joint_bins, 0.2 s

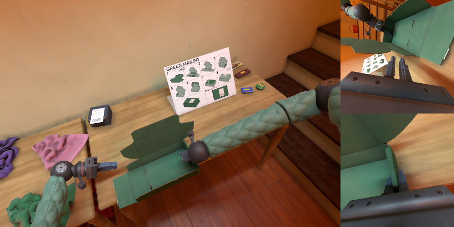R joints 66 41 -104 115 29 -70 -89, 670 -113 810, 48 0 -88, 0 -100 0, 9. L joints 23 40 -28 89 111 -78 6, 730 237 888, -10 -92 -38, 8 37 -92, 12. Torso joints 801. Base. Camera 239 74 1659, 64 -18 -75, -39 -92 -11

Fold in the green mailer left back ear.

128 128 128 128 128 128 128 0 125 129 131 134 110 136 90 21 128 128 128 128
